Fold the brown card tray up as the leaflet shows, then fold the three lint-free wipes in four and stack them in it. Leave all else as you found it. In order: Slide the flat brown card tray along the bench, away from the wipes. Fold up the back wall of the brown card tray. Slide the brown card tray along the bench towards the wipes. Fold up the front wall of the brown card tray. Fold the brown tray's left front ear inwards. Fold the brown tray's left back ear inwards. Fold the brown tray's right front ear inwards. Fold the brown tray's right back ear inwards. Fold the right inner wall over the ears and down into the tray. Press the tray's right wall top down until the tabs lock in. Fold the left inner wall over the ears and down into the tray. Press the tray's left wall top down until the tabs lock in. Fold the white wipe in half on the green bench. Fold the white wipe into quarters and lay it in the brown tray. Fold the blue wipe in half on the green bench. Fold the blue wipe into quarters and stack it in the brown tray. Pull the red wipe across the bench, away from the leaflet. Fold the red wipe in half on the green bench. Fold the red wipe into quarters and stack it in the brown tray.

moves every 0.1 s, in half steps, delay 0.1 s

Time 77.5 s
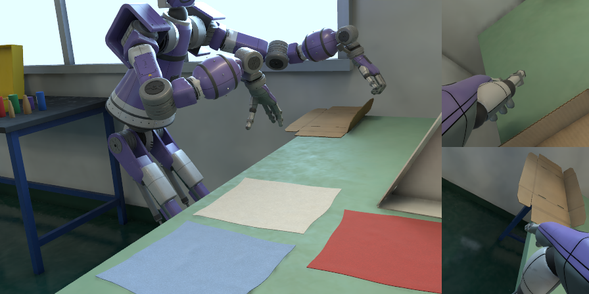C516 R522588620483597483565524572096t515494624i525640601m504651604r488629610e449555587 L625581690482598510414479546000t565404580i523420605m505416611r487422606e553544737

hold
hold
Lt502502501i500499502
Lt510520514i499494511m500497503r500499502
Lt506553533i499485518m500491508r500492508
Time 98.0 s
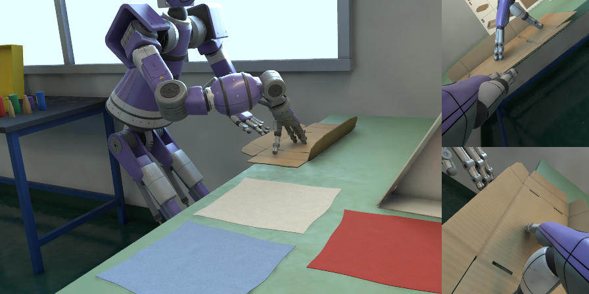C516 R539605608491598484559518579096t515494624i525640601m504656599r487635605e459558593 L511611665509599494420511559027t555396574i527357597m503351606r482357599e511584752

R496520501m500502497 L511482491m502493492r500498497e515496490
Rm501504494 L513482491m503492491r500497497e516496488
L513484489499502498500m503491489r500497497
Rm501504494 L515484490m503491489
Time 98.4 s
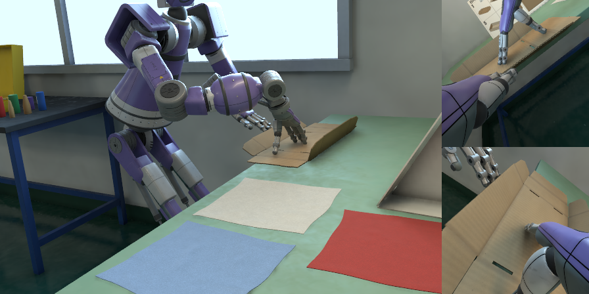C516 R539605608491598485559517579096t515494624i525640601m504656599r487635605e459558593 L512607664509599494420511558028t555396574i527356597m503350605r482356598e513584750

Rm500502497 L515486490m503492490
Rm499500500 L515488490
Rm499499502 L515490490m504492490r500501501
R494520500m500499502 L513492491
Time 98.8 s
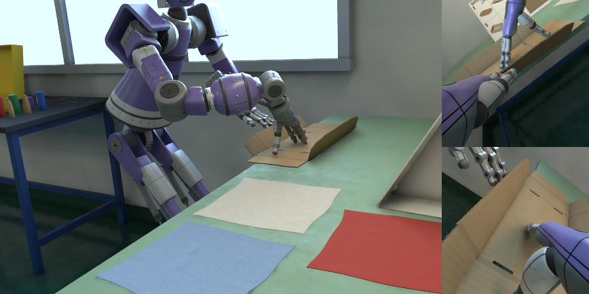C516 R539605608491598485559517578096t515494624i525640601m505657598r486636605e459558593 L515605662509599493420511559029t555396574i527356597m503347602r482353595e514584748

Ri500500499m500498502 L510494493m504493490r500501502
Ri500501499 L508496494m504492489
Ri500502498m500501498 Lm504493490
Ri500503497m500504494 Lr500499499
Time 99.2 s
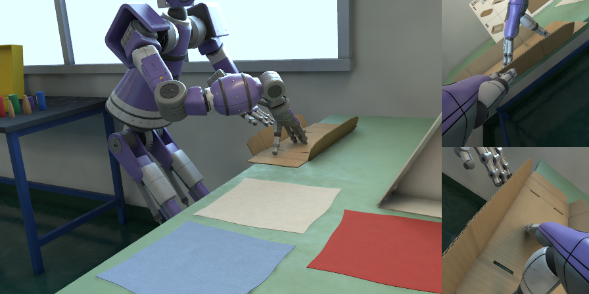C516 R539605608492598485560517578096t515494624i524640602m504655600r486636605e459558593 L516604662509599493420511558030t555396574i527356597m504346602r482354597e515584747

L504498495m504492489
Rm501504494 Lm504493490r500499498
Rm501504494 Lm504493490
Rm501504494
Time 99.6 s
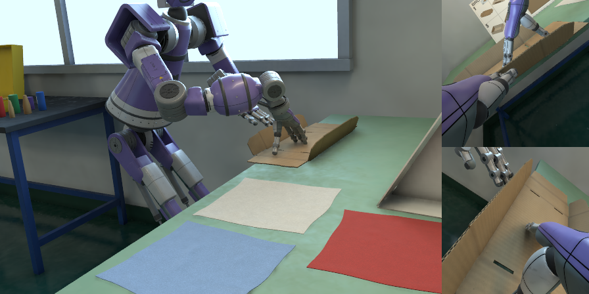C516 R539605608492598485560517578096t515494624i524642599m504657598r486636604e459558593 L516604661509599493420511558030t555396574i527356597m504346601r482354597e515584747

R496520501m500501499 Lr500499498
Rm499498503 L505498497m504493489r500499498
R498520499494494513500m499497504 L511496497m504494490r500498497
R499520498494490513500m500497504 L520496495m503493489
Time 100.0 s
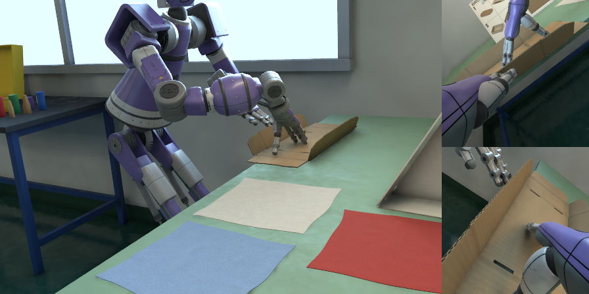C516 R539605608492598485559517579096t515494624i524642599m504657597r486636604e459558593 L517604661509599493420511558030t555396574i527356597m505346602r483357601e515584747

R499520496492490512500m500497504 L523496492m503494490r500497497
R499520496493490510500m501496505 L519496491m502493488
R499520496493488510500 L517496490m501494490r500497497
R499518496492488512500m501498502 L518496488m500493488r500498497
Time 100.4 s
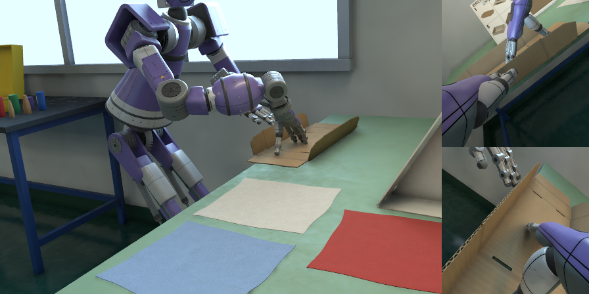C516 R540605607493599484555517582096t515494624i524642599m504656599r485636604e460558593 L520603660510599493420512559030t555396574i527356597m507346602r482355598e517583747

R499518496492488512500m501498502 L518498488498500499500m500494489
R499518496492488512500m502497504 L518498488m499493487
R499520496492488512500m502493507 L515498490m499493488r500499498
R499520496493488510500m503492509 L517500490m499492485r500499498
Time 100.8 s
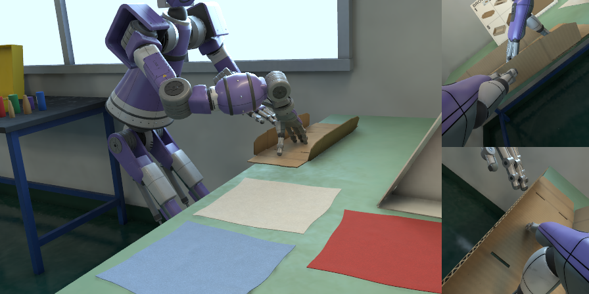C516 R541605606494598484549517585096t515494624i524642599m504656599r485636605e462557593 L522603658510599492420512559030t555396574i527356597m506346600r483356599e518582746

R499520496493488510500m503493508 L517502490m499495490
R499520496492490512500m503489511 L517504490m499495491
R497520497490492512500m503489511 L515504490m498496494e512494493
Rm503489511 L515506490m498496495
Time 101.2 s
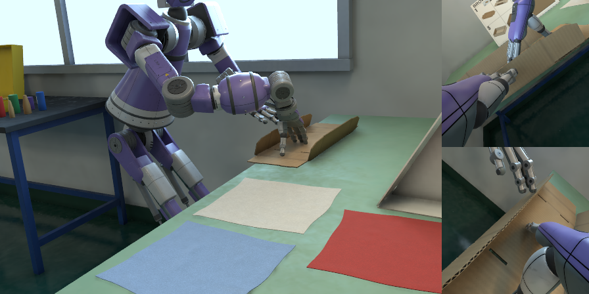C516 R542605605495599484544516588096t515494624i524642599m504654602r486635606e465556594 L525603657510599492420513559031t555396574i527356597m505343593r483358601e519582745

Rm503488512 L515508492m499497497
L514508494m499498499
Rm503488511 L512508493m499499500
Rm503489510 L512508493m499499501
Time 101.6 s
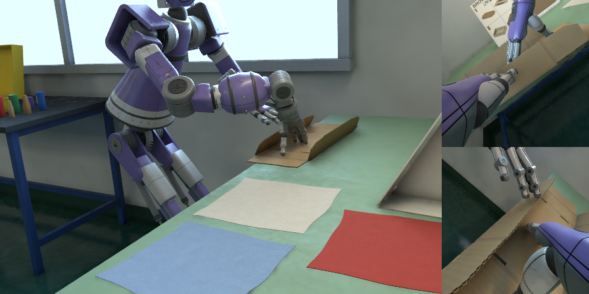C516 R543605605495599484544516588096t515494624i524642599m504653603r486634606e465556594 L527604655510599492420513559032t555396574i527356597m505341592r483358601e520581744

Rm503490510 L510508494m499500502
Rm503488511 L509508496
L507508496m499501501
Lm499501501
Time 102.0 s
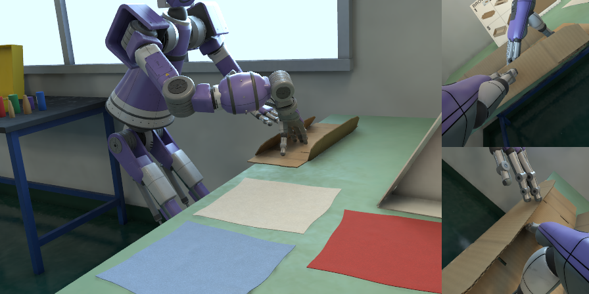C516 R543605606495599484544516588096t515494624i524642599m504653603r486634606e465556594 L529604654511599492420514559032t555396574i527356597m504341594r483358601e521581744

Lm499501502
R491522495m503488511 Lm500503504
hold
Lm500503505
Lm500504506
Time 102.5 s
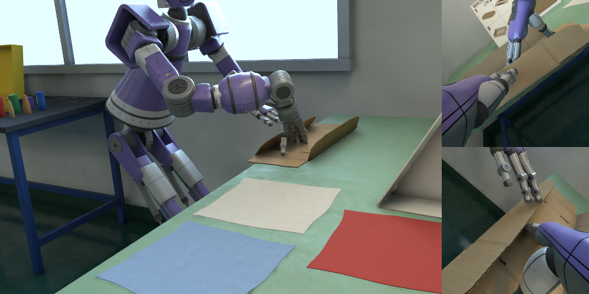C516 R543605606495599484544516588096t515494624i524642599m504652603r486634607e465556594 L529604654511599491420514559032t555396574i527356597m504342595r483358601e521581744

Lm500504506
Lm500505507
Lm500506508
L502508501
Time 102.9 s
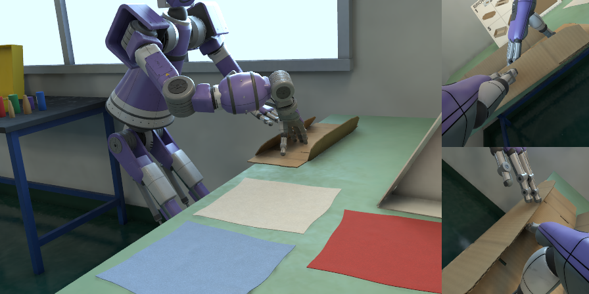C516 R543605606495599484544516588096t515494624i524642599m504652603r486634607e465556594 L529604654511599491420514559031t555396574i527356597m504343598r483358601e521581744

L502512499m500506507
L504516499m500507508
L504516499
L504516499m500505505
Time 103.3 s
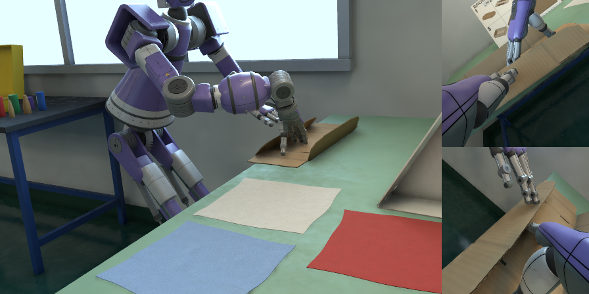C516 R543605606495599484544516588096t515494624i524642599m504652603r486634607e465556594 L529605653512599491420515559030t555396574i527356597m504346601r483358601e521581744

hold
hold
Lm500507507
Lm500508508
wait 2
